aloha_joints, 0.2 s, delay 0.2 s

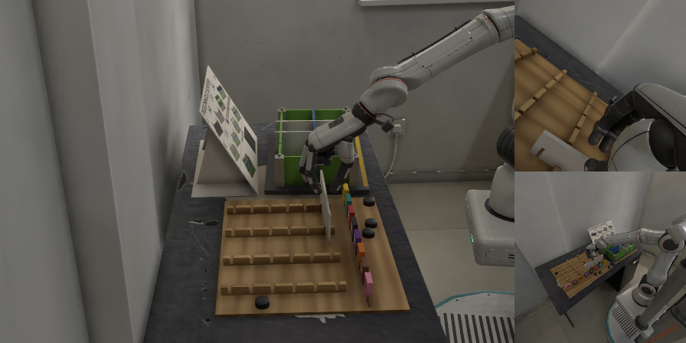R joints -22 -5 121 -27 29 20, 569 191 134, 6 1 -100, 99 16 6, 19, tips 22 46 176, 33 87 178, 9 87 178, -14 57 94, -30 56 85. Torso joints 336. Base. Camera 462 1778 941, 16 -89 -43, -99 -16 -3
[-0.378, -0.090, 2.117, -0.466, 0.509, 0.343, 0.14, 0.022, 0.046, 0.176, 0.033, 0.087, 0.178, 0.009, 0.087, 0.178, -0.014, 0.057, 0.094, -0.030, 0.056, 0.085, 0.336, 0.000, 0.000, 0.000]

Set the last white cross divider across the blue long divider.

[-0.380, -0.049, 2.170, -0.524, 0.406, 0.463, 0.08, 0.022, 0.050, 0.176, 0.033, 0.082, 0.178, 0.009, 0.082, 0.178, -0.014, 0.057, 0.094, -0.030, 0.056, 0.085, 0.336, 0.000, 0.000, 0.000]
